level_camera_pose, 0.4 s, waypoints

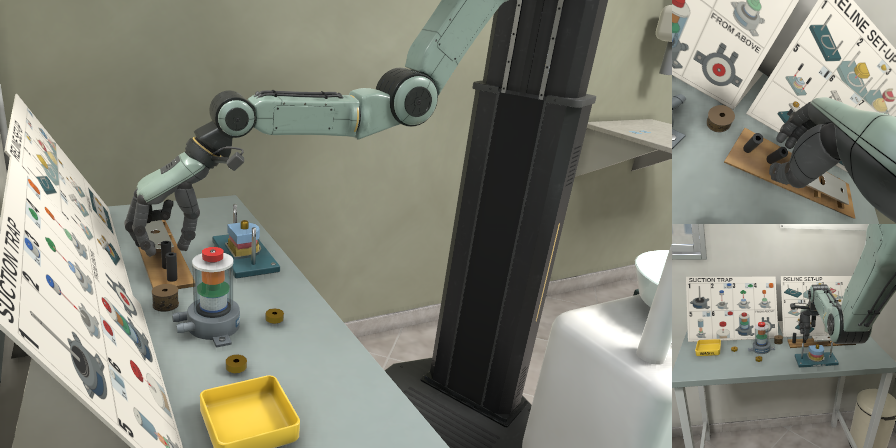R -276 449 938, 0 100 0, -94 0 -33, 37, tips 19 28 149, 31 84 150, 8 85 150, -13 49 80. Base. Camera 1325, 3 38 92, 100 -7 0
R431612484500600500406500467037t500500500i500500500m500500500r500500500 B500500500

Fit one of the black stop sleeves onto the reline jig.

R431612484500600500406500467031t500503500i500495500m500495500
